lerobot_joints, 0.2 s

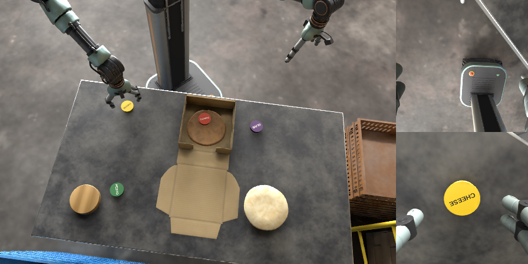R joints -46 46 105 37 -55 -62, 176 -428 64, 1 1 -100, 25 97 1, 89, tips 0 -53 146, 12 53 147, -12 52 146. L joints 17 -3 97 -3 -114 90, 492 221 240, 0 0 -100, 0 -100 0, 126, tips 0 75 145, 12 -74 147, -12 -74 147. Torso joints 925. Base. Camera 806 -569 1172, -28 25 -93, 61 79 3
{"right_j1.pos": -46.3, "right_j2.pos": 46.0, "right_j3.pos": 105.4, "right_j4.pos": 37.4, "right_j5.pos": -54.7, "right_j6.pos": -62.3, "right_grip.pos": 70, "right_thumb_x.pos": 0.0, "right_thumb_y.pos": -53.4, "right_thumb_z.pos": 145.8, "right_index_x.pos": 11.5, "right_index_y.pos": 52.6, "right_index_z.pos": 147.0, "right_middle_x.pos": -11.5, "right_middle_y.pos": 52.3, "right_middle_z.pos": 146.5, "left_j1.pos": 16.6, "left_j2.pos": -2.9, "left_j3.pos": 97.1, "left_j4.pos": -3.0, "left_j5.pos": -113.7, "left_j6.pos": 89.6, "left_grip.pos": 100, "left_thumb_x.pos": 0.0, "left_thumb_y.pos": 75.1, "left_thumb_z.pos": 145.4, "left_index_x.pos": 11.5, "left_index_y.pos": -74.1, "left_index_z.pos": 146.5, "left_middle_x.pos": -11.5, "left_middle_y.pos": -74.1, "left_middle_z.pos": 146.5, "t1.pos": 924.8, "forward.pos": 0.0, "left.pos": 0.0, "turn_left.pos": 0.0}

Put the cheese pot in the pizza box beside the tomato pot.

{"right_j1.pos": -46.0, "right_j2.pos": 45.7, "right_j3.pos": 105.1, "right_j4.pos": 37.3, "right_j5.pos": -55.0, "right_j6.pos": -62.6, "right_grip.pos": 71, "right_thumb_x.pos": 0.0, "right_thumb_y.pos": -54.2, "right_thumb_z.pos": 145.7, "right_index_x.pos": 11.5, "right_index_y.pos": 52.5, "right_index_z.pos": 146.9, "right_middle_x.pos": -11.5, "right_middle_y.pos": 52.4, "right_middle_z.pos": 146.4, "left_j1.pos": 16.6, "left_j2.pos": -2.9, "left_j3.pos": 97.0, "left_j4.pos": -3.0, "left_j5.pos": -113.6, "left_j6.pos": 89.6, "left_grip.pos": 100, "left_thumb_x.pos": 0.0, "left_thumb_y.pos": 75.2, "left_thumb_z.pos": 145.4, "left_index_x.pos": 11.5, "left_index_y.pos": -74.1, "left_index_z.pos": 146.5, "left_middle_x.pos": -11.5, "left_middle_y.pos": -74.1, "left_middle_z.pos": 146.5, "t1.pos": 924.8, "forward.pos": -0.1, "left.pos": 0.0, "turn_left.pos": 0.0}
